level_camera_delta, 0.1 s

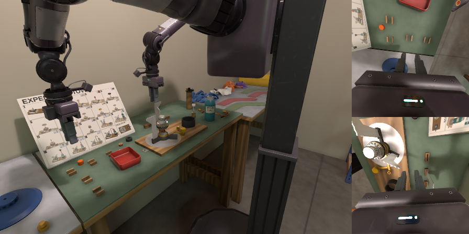R -122 253 904, -1 100 0, -75 0 66, 20. L -335 253 497, 0 100 0, 78 0 -63, 22. Base. Camera 434, -1 36 93, 100 4 0

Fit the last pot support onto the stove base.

R496507552500500500500 L500500500 B500500500
